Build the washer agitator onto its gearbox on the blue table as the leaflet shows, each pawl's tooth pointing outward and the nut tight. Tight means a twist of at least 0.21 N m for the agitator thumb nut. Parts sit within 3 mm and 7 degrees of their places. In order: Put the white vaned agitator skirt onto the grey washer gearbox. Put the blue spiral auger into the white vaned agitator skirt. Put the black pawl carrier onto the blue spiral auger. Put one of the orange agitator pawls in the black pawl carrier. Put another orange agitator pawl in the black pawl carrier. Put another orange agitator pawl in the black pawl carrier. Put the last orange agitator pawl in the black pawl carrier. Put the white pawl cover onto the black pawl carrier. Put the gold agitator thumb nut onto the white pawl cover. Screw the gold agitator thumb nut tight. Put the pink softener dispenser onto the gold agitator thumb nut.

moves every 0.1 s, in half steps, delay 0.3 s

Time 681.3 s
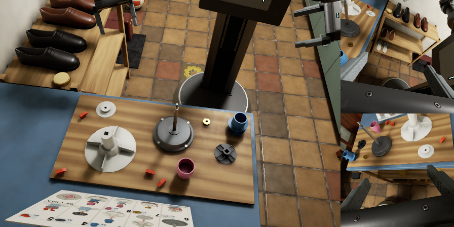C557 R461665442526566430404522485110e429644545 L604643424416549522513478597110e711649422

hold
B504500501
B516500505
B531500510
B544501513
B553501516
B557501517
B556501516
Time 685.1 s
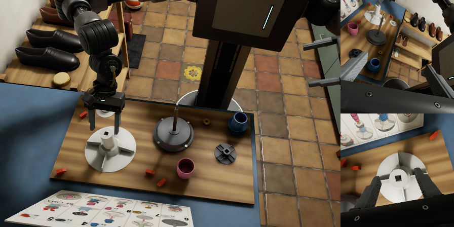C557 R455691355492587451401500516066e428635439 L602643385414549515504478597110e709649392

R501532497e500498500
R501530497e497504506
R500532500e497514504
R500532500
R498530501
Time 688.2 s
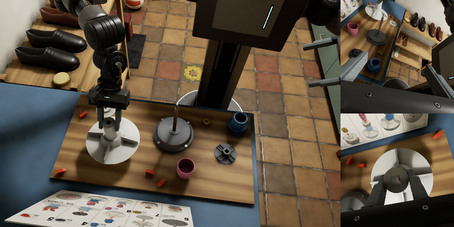C557 R462684356493587451401500514040e431619438 L602643385414549515504478597110e709649392

R560406517500496500500e544406510
R567412518e548412508
R575420520500496500500e555414509
R586436524e557424500
R595456528500496500500e557440492
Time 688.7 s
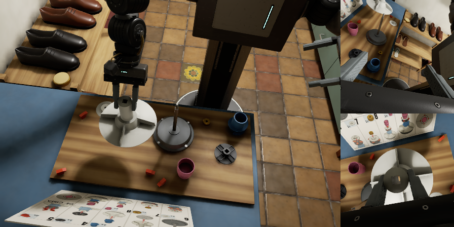C557 R476661360494587451401500512040e441595440 L602643385414549515504478597110e709649392

R602476528498496501500e557454480
R601490527500496500500e559464474
R586500524500496500500e553472476
R567504518e543480479
R538514511e524494482
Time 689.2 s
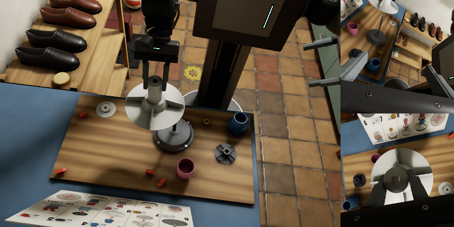C557 R499649367495587450400500509040e456580437 L602643385414549515504478597110e709649392

R516522505e509504484
R504518503e500506491
R498508501e499504498
Re498500501
hold
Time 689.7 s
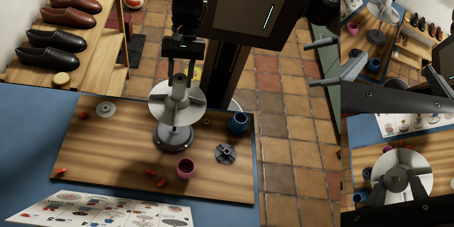C557 R511652370496587450400500507040e462578432 L603643385414549515504478597110e709649392

hold
R501500502
R501504502
R501508502
R498508501
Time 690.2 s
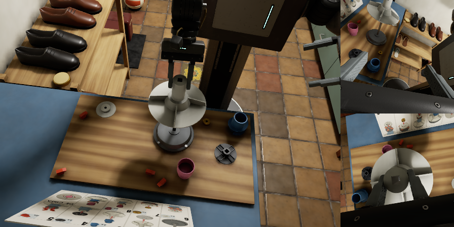C557 R511653370496587450400500507040e462578432 L602643385414549515504478597110e709649392

R498508501
R501510502
R501510502
R501510502
R500508500
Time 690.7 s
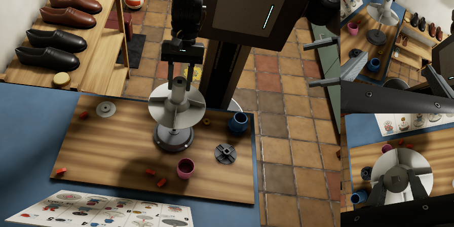C557 R511655370496587450400500508040e462580431 L602643385414549515504478597110e709649392

R500508500
R500508500
R501508502
R501508502
R501508502
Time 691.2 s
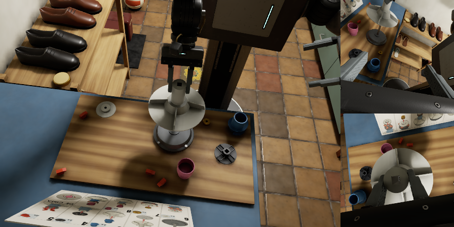C557 R511658370496587450400500507040e461581429 L602643385414549515504478597110e709649392

R499510503
R499510503
R500508500
R500508500
R501506502
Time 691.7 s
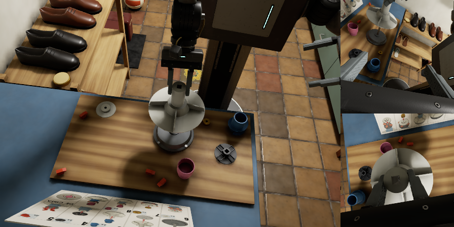C557 R511661370496587450400500507040e461582428 L602643385414549515504478597110e709649392

R501502502
hold
hold
R501512502
R501528502
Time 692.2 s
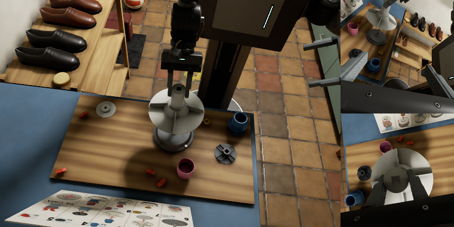C557 R511663370496587450400500507040e461583427 L602643385414549515504478597110e709649392

R500544500e501520481
R500550500e501524477
R499554503e502528474
R499554503e502530471
R498554501e502532471
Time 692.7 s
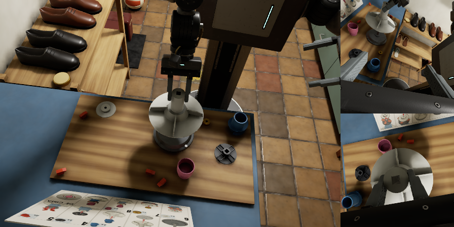C557 R511671370496587450400500507040e461587423 L602643385414549515504478597110e709649392

R501554502e502534471
R501554502e503536473
R500552500e502536474
R500546500e499532478
R501538502e501526481
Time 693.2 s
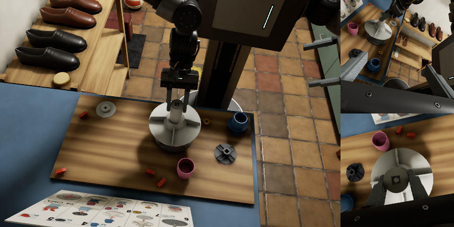C557 R511685370496587450400500508040e462596416 L602643385414549515504478597110e709649392

R501526502e502518487
R500514500e501510493
Re499504498
hold
hold
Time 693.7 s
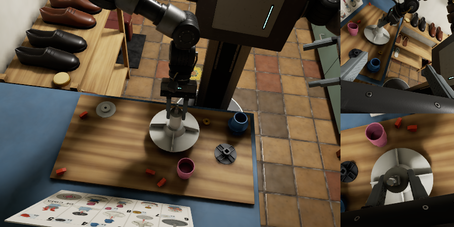C557 R511694370496587450400500507040e463602411 L602643385414549515504478597110e709649392

hold
R500500500500500500516
hold
hold
hold
hold
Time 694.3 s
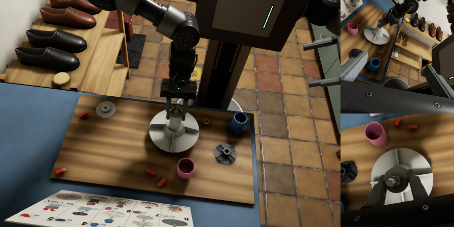C557 R511694370496587450400500507053e463602411 L602643385414549515504478597110e709649392

hold
R499484503
R501466502
R503442501
R508426502500498500503
R521420505500494500500e509440536
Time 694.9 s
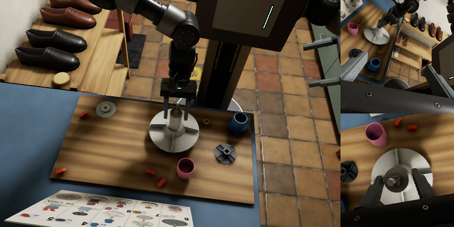C557 R511691370496587450400500507056e462600413 L602643385414549515504478597110e709649392

R538426507500488500505
R559440508500482500500
R578458510503478501503
R597476511503472501500
R608490514503470501503e568482474
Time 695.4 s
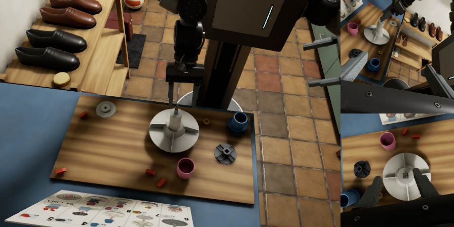C557 R518674371500587450400500500061e465588420 L602643385414549515504478597110e709649392

R613498515503468501500e573488471
R614500517503468501504e575492470
R615504519502468499500e572500469
R612508516502468499503e570506470
R604528516502470499500e569520464
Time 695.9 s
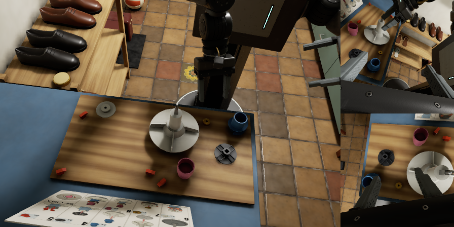C557 R545670374511588454403499474071e483583414 L602643385414549515504478597110e709649392

R592548513502474499500e569534460
R568574511502480499500e556550453
R540592506500488500500e545564453
R515598503e532570455
R504592503499498498500e520568462
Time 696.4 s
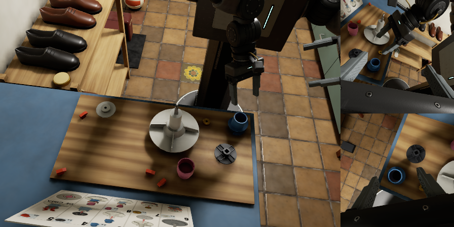C557 R570680378522589459412500452074e500589404 L603643385414549515504478597110e709649392

R498568501
R498546501
R498522501500500500500
R500508500
hold
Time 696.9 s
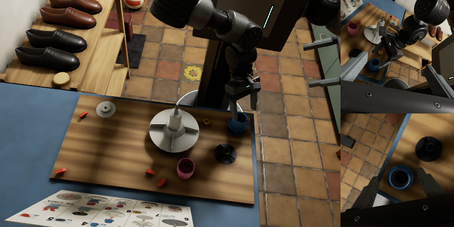C557 R572700378523588460413500450074e506604396 L602643385414549515504478597110e709649392

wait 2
R498510501
R498520501
R498528501
R500530500
R500526500
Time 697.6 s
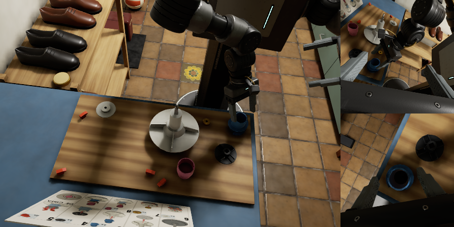C557 R572702378523589460413500450074e506607394 L602643385414549515504478597110e709649392

R501522502
R501514502
hold
hold
R498498501500500500460
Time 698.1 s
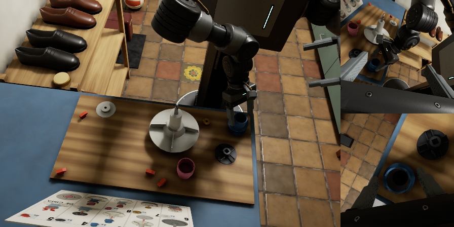C557 R572708378523589460413500450074e507612392 L602643385414549515504478597110e709649392

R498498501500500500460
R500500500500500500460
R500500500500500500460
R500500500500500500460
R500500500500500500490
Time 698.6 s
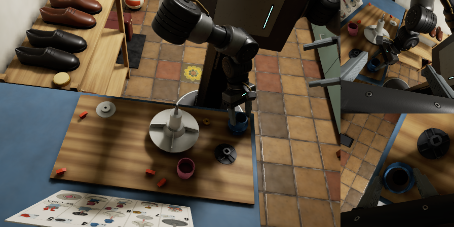C557 R572709378523589460413500450048e507612392 L602643385414549515504478597110e709649392

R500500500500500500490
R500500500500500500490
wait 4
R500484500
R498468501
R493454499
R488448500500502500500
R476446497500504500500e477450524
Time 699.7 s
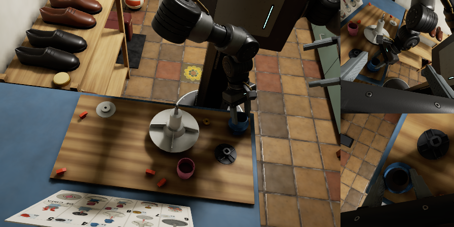C557 R572707378523589460413500450048e507611393 L602643385414549515504478597110e709649392

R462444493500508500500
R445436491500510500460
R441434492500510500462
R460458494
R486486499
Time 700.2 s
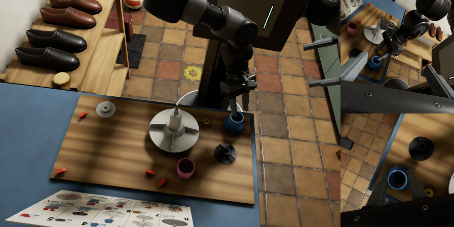C557 R564692377521588458411500454038e498598400 L603643385414549515504478597110e709649392

hold
hold
R507506501500500500514
R512514505500498500536
R520522507
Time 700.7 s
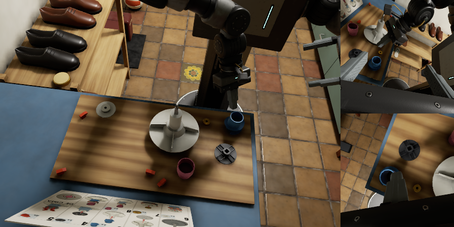C557 R559686377520588458410500456000e492594403 L603643385414549515504478597110e709649392

R524528507500496500540
R528528505500496500537
R526528506502496499539
R524532507502496499500
R519534506
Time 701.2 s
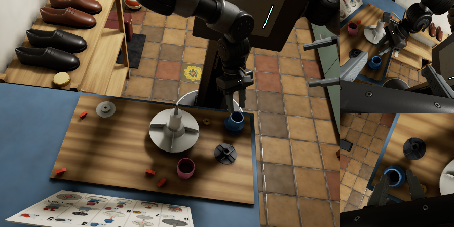C557 R564692378521589459411500454049e498598399 L603643385414549515504478597110e709649392

R512534505500498500500
R505528502
R500518500
hold
R498500501
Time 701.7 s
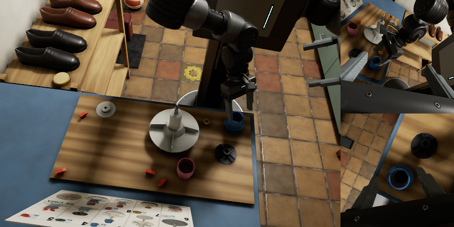C557 R569700379522589460412500452074e503605396 L603643385414549515504478597110e709649392

hold
hold
R500508500
R499520503501500502500
R499528503
R498530501
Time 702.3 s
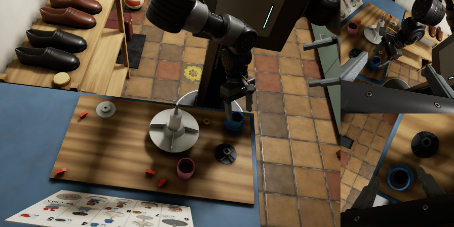C557 R568701379522589460412500452074e503606395 L603643385414549515504478597110e709649392

R498526501
R498522501
R500512500
Re504500500
hold
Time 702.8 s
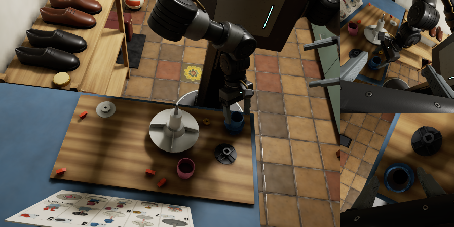C557 R568707379521589460412500452074e504611393 L603643385414549515504478597110e709649392

R498500501500498500460
R498500501500498500460
R500500500500500500460
hold
R500498500500500500460
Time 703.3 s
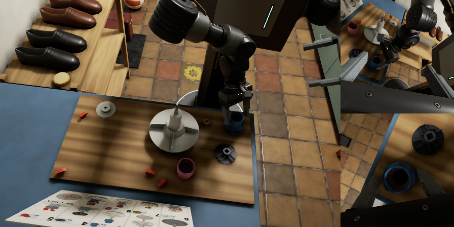C557 R568709379522589460413500451074e504612393 L603643385414549515504478597110e709649392

R500498500500500500460
R500500500500500500490
R498500501500500500490
R498500501500500500490
hold
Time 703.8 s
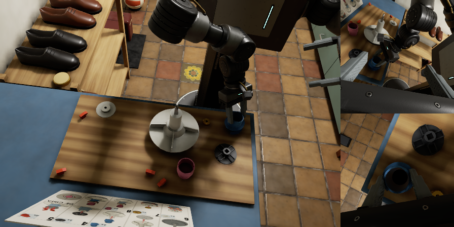C557 R568709379522589460412500452048e505612393 L602643385414549515504478597110e709649392

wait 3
R500484500
R500468500
R496454500
R491448500500502500500
R477446496500504500500
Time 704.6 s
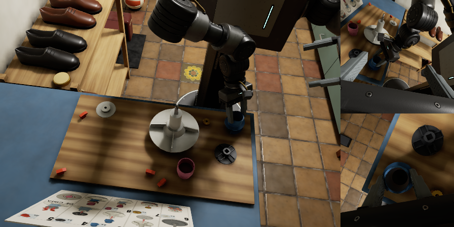C557 R568706379522589460412500452048e504609394 L602643385414549515504478597110e709649392

R465446494500506500500e463452527
R448436492500508500500e447446536
R435424490499510498500e432442546
R430418488499512498500
R427416488500512500500
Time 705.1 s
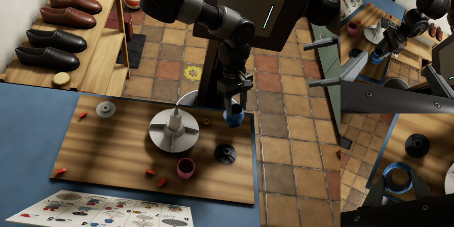C557 R561692378520589459411500455048e496598400 L603643385414549515504478597110e709649392

R427416488501512502500
R427416488500512500500
R425418489500512500500
R423420488498514501500
R415428487498514501500e442474568
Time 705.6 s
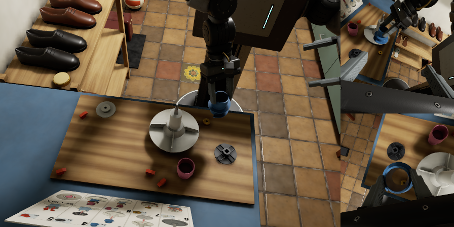C557 R543671375516589457407500464048e476585415 L602643385414549515504478597110e709649392

R412442485500512500500
R407468485500512500500
R410496486501512502500
R432524489500508500500
R459542493500504500500
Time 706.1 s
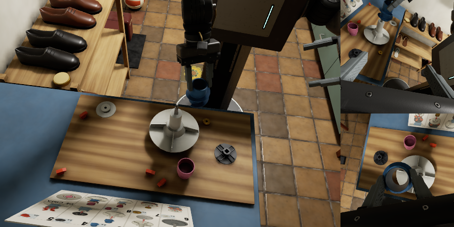C557 R522655372512589455403500475048e460582430 L603643385414549515504478597110e709649392

R482554496
R495554498e497522481
R500548500
R501538502
R500522500
